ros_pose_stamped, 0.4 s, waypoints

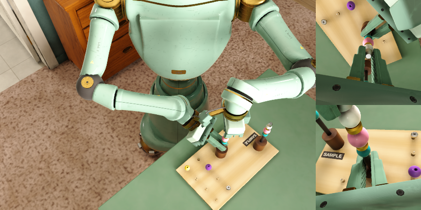R 500 156 75, 37 77 -52, 90 -44 0, 10. L 500 158 176, -1 0 -100, -100 -6 1, 12. Camera 945 10 1020, -53 -7 -84, -6 100 -5
right_pose: {position: {x: 0.4997, y: 0.1560, z: 0.0750}, orientation: {x: -0.740, y: -0.461, z: -0.415, w: 0.260}}
right_gripper: {position: 0.0097}
left_pose: {position: {x: 0.5005, y: 0.1577, z: 0.1761}, orientation: {x: 0.729, y: -0.684, z: -0.003, w: 0.003}}
left_gripper: {position: 0.0120}

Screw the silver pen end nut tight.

right_pose: {position: {x: 0.5002, y: 0.1561, z: 0.0753}, orientation: {x: -0.741, y: -0.463, z: -0.414, w: 0.255}}
right_gripper: {position: 0.0000}
left_pose: {position: {x: 0.5001, y: 0.1568, z: 0.1759}, orientation: {x: 0.729, y: -0.685, z: -0.004, w: 0.004}}
left_gripper: {position: 0.0220}
